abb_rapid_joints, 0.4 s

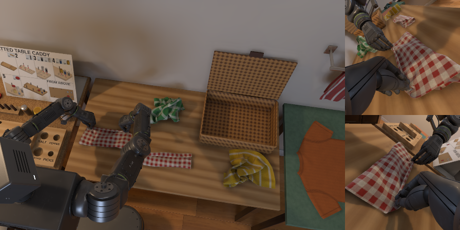R joints 47 9 -52 26 86 -69 -92, 524 -103 20, -14 0 -99, -1 100 0, 0, tips 12 34 105, 18 42 105, 4 41 106, -11 38 102, -23 40 92. L joints 41 15 -53 44 83 -64 -77, 513 88 22, -14 0 -99, -9 100 1, 0, tips 12 -36 106, 19 -43 106, 2 -40 106, -10 -38 102, -23 -40 91. Torso joints 854. Base. Camera -51 -435 1420, 45 6 -89, 15 -99 1
T_ROB_R: MoveAbsJ [47.3,9.1,-51.6,26.5,86.4,-68.8,-91.6], vmax, fine, tool0;
T_ROB_R: g_MoveTo 0.0;
T_ROB_R: Set_thumb [12.5,33.9,105.2];
T_ROB_R: Set_index [18.1,41.6,105.4];
T_ROB_R: Set_middle [3.6,40.6,106.1];
T_ROB_R: Set_ring [-10.8,38.1,101.7];
T_ROB_R: Set_little [-23.2,39.8,91.8];
T_ROB_L: MoveAbsJ [41.5,14.8,-52.6,43.9,83.3,-64.0,-76.9], vmax, fine, tool0;
T_ROB_L: g_MoveTo 0.0;
T_ROB_L: Set_thumb [12.0,-35.6,105.5];
T_ROB_L: Set_index [19.0,-43.3,105.9];
T_ROB_L: Set_middle [2.0,-40.3,106.4];
T_ROB_L: Set_ring [-10.4,-38.4,102.2];
T_ROB_L: Set_little [-22.8,-39.7,91.2];
Set_torso [854.1];
Set_base [0.0,0.0,0.0];

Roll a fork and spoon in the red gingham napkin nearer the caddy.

T_ROB_R: MoveAbsJ [49.0,6.7,-51.1,20.2,86.9,-68.7,-95.2], vmax, fine, tool0;
T_ROB_R: Set_thumb [16.2,66.5,87.8];
T_ROB_R: Set_index [15.2,23.6,96.3];
T_ROB_R: Set_middle [4.3,30.6,100.4];
T_ROB_R: Set_ring [-10.8,38.8,102.1];
T_ROB_R: Set_little [-23.2,40.5,91.7];
T_ROB_L: MoveAbsJ [42.2,13.5,-52.3,40.7,83.7,-63.9,-79.0], vmax, fine, tool0;
T_ROB_L: Set_thumb [17.1,-70.3,88.1];
T_ROB_L: Set_index [15.3,-24.5,96.9];
T_ROB_L: Set_middle [4.7,-29.9,100.5];
T_ROB_L: Set_ring [-10.4,-39.1,102.2];
T_ROB_L: Set_little [-22.7,-40.2,91.7];
Set_base [-0.1,-0.1,0.0];
